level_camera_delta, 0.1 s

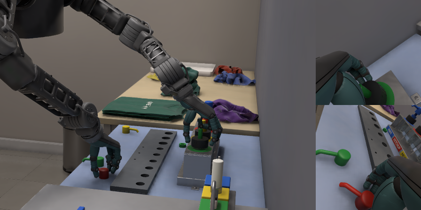R -143 537 1369, 0 100 0, 65 0 76, 43, tips 15 18 124, 24 76 125, 6 76 126, -10 40 66. L 144 429 1374, 0 100 0, -98 0 18, 57, tips 15 -10 124, 24 -82 125, 6 -83 125, -10 -40 66. Base. Camera 559, 1 23 97, 100 -4 0

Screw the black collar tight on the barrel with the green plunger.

R500500500500500500501t500499500i500500500m500500500r500500500 L500500500500500500491t500495500i500505500m500505500r500500500 B500500500
